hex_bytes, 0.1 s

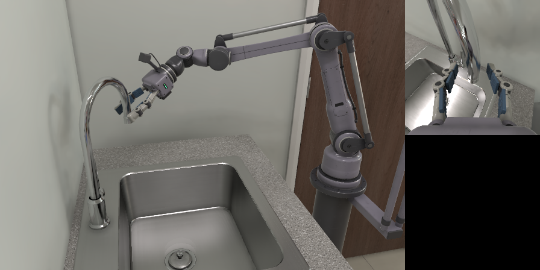R -208 356 886, -66 50 -55, -64 1 77, 60. Camera 765, 0 43 90, 100 0 0

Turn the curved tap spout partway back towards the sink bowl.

800800800800800800CFD
